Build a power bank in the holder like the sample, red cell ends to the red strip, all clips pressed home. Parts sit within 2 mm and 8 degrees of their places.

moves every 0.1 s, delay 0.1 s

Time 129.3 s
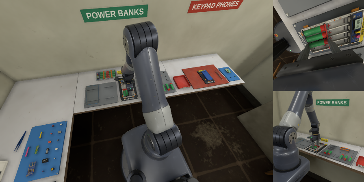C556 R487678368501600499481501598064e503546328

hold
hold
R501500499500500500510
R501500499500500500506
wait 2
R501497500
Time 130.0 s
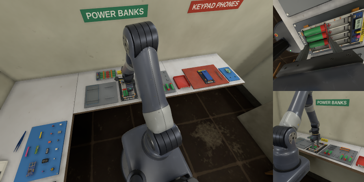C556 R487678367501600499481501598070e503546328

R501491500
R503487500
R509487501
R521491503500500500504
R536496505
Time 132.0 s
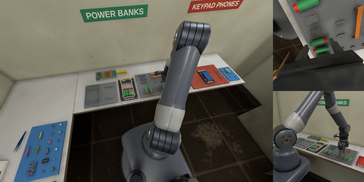C556 R557676377500600499481501598074e543547331

hold
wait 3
R500502499
R500504499
R500505499
R500505499
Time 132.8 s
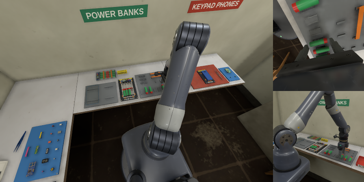C556 R557677377500600499481501598074e543548332

R500504500
R500502500500500500484
hold
hold
hold
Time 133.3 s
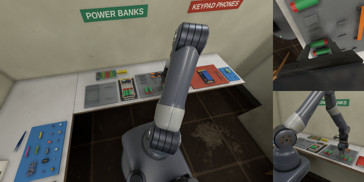C556 R556679377500600499481501598064e544548333

R500499499
R500495499501500500492
R500490499
R495485498
R487483498
R474487496
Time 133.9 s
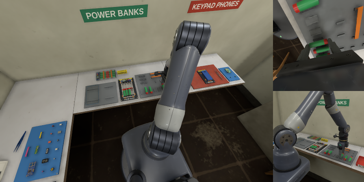C556 R555674377500600500481500598064e541545329

R462494494501500500500
R451498493502500500500
R446499492502500501500
R445499492502500501500
R445499492503500501500
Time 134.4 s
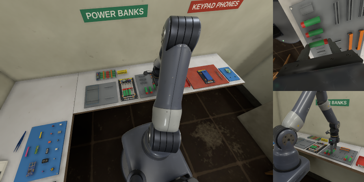C556 R531671374501600502481498598064e527541327

R443500491
R445500491502500501500
R447500492502500501500
R452500493502500501500
R464503495
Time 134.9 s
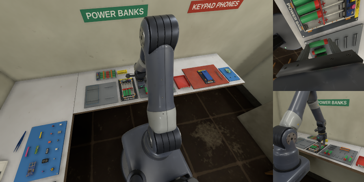C556 R501671370500600507481493598064e511540324

R477505497501500501500
R489504498
R497502499
hold
hold
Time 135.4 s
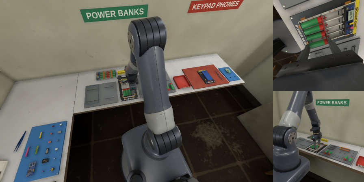C556 R492673369500600508481492598064e507541324

hold
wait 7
R501502498
R502504497
R501504497496500500500
R501503499493500499500
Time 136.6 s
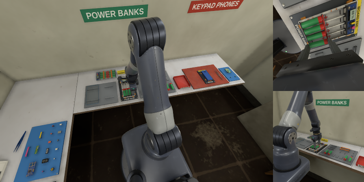C556 R492675368499600506481494598064e507542325

R501504500494500499500
R500505500497500499500
R500506500
R500507500
R501507500
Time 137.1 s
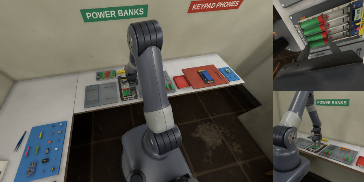C556 R492678369501600500481500598064e506545329

R501505499
R501502499
R501500499
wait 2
R501500499
R501500499499500500510
R501500499499500500506
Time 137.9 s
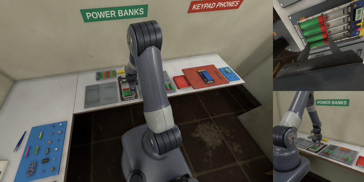C556 R492678369501600500481500598066e506545329

hold
hold
R501498499
R501496499
R500494500
R500494500
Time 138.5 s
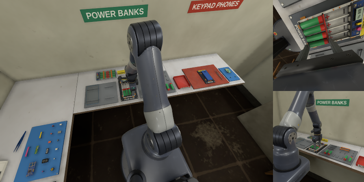C556 R492677368501600499481501598070e506545328

R499495500500500500474
R497497499
R495499498
R494500498
R496501498
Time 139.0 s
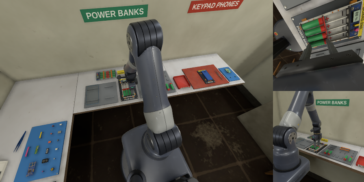C556 R491676368501600499481501598044e505544327

R498504499
R500507500
R501509500
R501510499
R501512499
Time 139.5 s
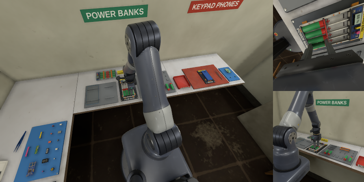C556 R490678368501600499481501598044e504546329

R501512499
hold
R501513499
hold
R501511499
R501508499
R501505499
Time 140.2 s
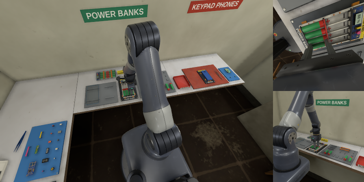C556 R490678369501600500482500598044e504546329

R501502499
R501500499
hold
hold
R500497499
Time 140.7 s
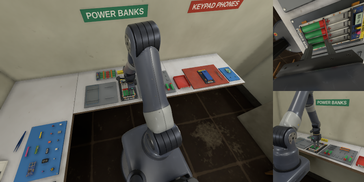C556 R490678368501600500481501598044e504546328

R499494499
R495493498
R489495497
R481497496
R476499495
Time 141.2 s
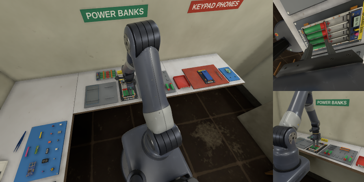C556 R486676367501600499481501598044e502545326

R481500496
R490500497
R496502499
R499505499
R501508500
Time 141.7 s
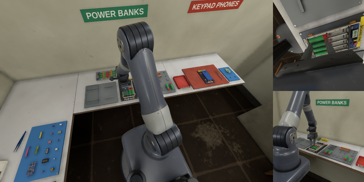C556 R479676366501600499481501598044e499545326

R501510499
R501509500
R501511500
R501512500500500500500
hold
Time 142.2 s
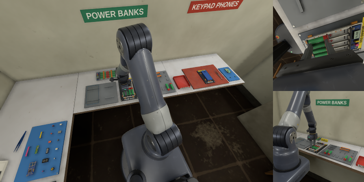C556 R479678366501600500481500598044e498547328

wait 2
R501509499
R501506499
R501503499
R501501500
R501500500
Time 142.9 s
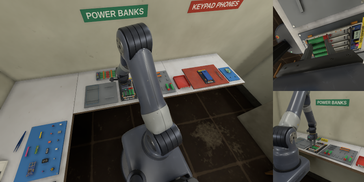C556 R479678366501600500481500598044e498547327

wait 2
R501496499
R502491500
R506487500
R514487501500500500530
R528491502
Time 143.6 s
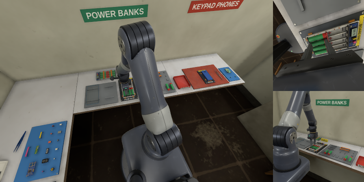C556 R482673366501600500481500598046e501543324

R541497504
R551499506
R556500506
R556500505
R552501505
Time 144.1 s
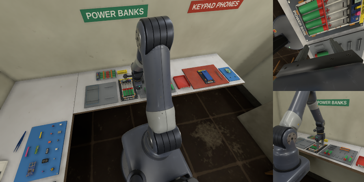C556 R506673369501600499481501598074e513541326

R538504504
R526507502
R513506501
R504504500
hold
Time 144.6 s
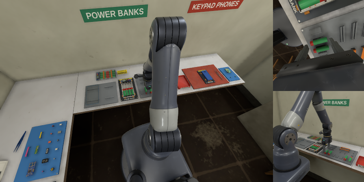C556 R521675370501600499481501598074e523542329

hold
hold
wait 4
R501502500
R501504500500499500500
R501505499
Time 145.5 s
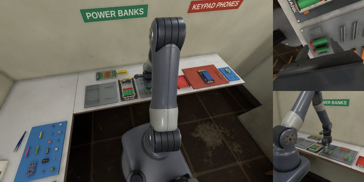C556 R521676370501600500481501598074e523543330

R500505499
R500504499
R500502500500500500484
hold
R501500499
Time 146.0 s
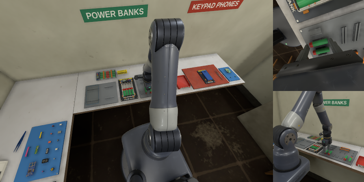C556 R521678370501600499480501598065e523544331

hold
hold
R500496499500500500492
R499491500
R494485501
R486482503
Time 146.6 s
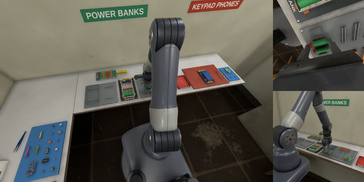C556 R520676370501600499481501598064e522542329

R469486507499500500500
R453494511497500500500
R441499514496500500500
R436500515497500500500
R437500514497500500500
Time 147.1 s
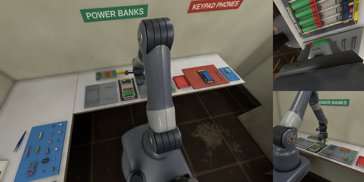C556 R498671376502600495481505598064e508546330

R441501513497501500500
R456503510498501500500
R473504506
R487503503
R496502501
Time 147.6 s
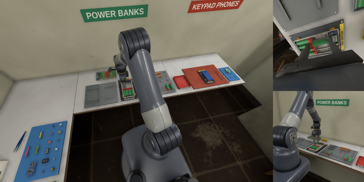C556 R473673382503600491481509598064e497554333

hold
R501500499
hold
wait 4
R501502501
R500504503
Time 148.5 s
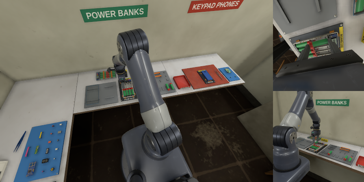C556 R473674382503600492482509598064e496554334

R500503502503500501500
R501502500507500501500
R501502498506500501500
R501504498504500501500
R501506499
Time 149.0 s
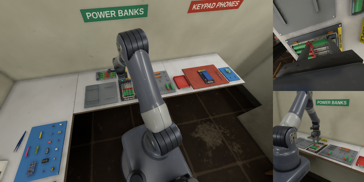C556 R473676383501600499481501598064e496553333

R501508498
R500508499
R500506499
R500503499
R501500499
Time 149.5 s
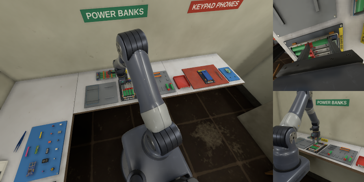C556 R473678383501600500481500598064e496554334

hold
hold
R501500499500500500510
R501500499500500500506
hold
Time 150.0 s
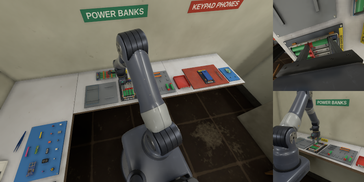C556 R473678382501600500481500598072e496554333

hold
R500496501
R500491500
R504487499
R510487498
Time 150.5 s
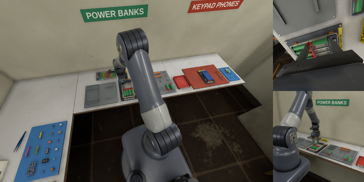C556 R473675382501600500481500598070e497552332

R522491496500500500504
R536496493
R549498491
R557499490
R561499489
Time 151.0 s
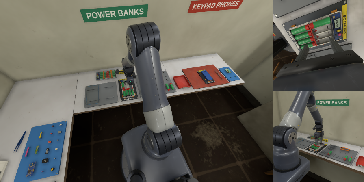C556 R494673378501600500481500598074e508546330

R562499489
R560500489
R556501489
R547502491
R534506493
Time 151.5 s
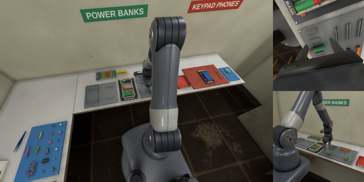C556 R525673373500600500481500598074e525542328

R519507497
R509505498
R502502499
hold
hold
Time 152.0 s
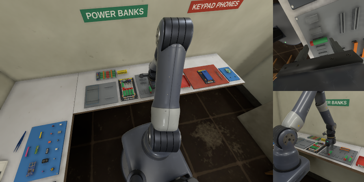C556 R530676372501600500481500598074e528543330

hold
hold
hold
R500500500
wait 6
R500501500
R500504500500499500500
R500505499
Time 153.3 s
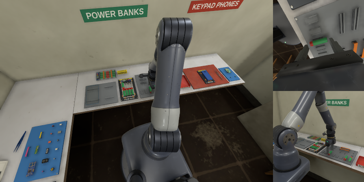C556 R530676372501600500481500598074e528544330

R500505499
R500504499
R500502500500500500484
hold
hold
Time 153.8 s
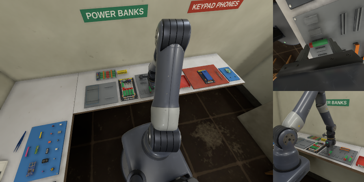C556 R529678372501600500480501598065e528545332

R501500499
R501499499
R501496499500500500492
R499491499
R495485500
R488482502499500500500
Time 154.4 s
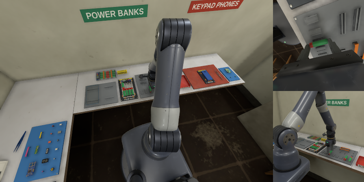C556 R529676372501600500481501598064e527543329

R475487505498500500500
R462494508498500500500
R452498510498500500500
R446499510498500500500
R445500511498500500500
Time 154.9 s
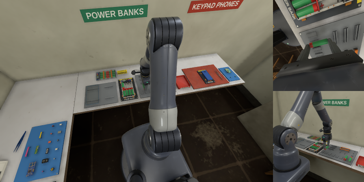C556 R510671376502600496481504598064e515544330

R446500511498500500500
R449500510497501500500
R452500509
R464503507499500500500
R477504504499500500500
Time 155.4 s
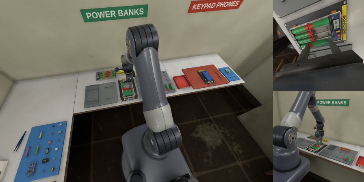C556 R483672382503600492481508598064e501552333

R490504502
R497502500
R500500500
hold
hold
hold
